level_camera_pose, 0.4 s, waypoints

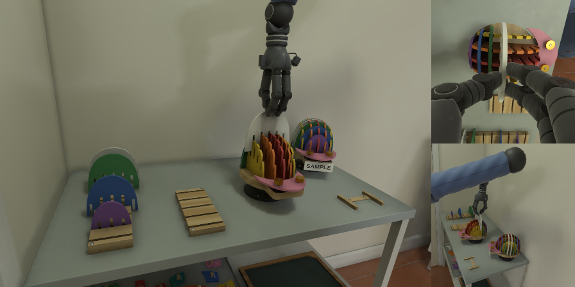R 174 145 778, 2 100 -6, 32 -7 -94, 0, tips 0 -11 176, 15 11 178, -15 11 178. Camera 1216, 2 32 95, 100 -5 0
R544536444502600494532493406000t500500500i500500500m500500500

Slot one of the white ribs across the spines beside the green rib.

R544543444502600494532493406000t500523488i500484493m500483492
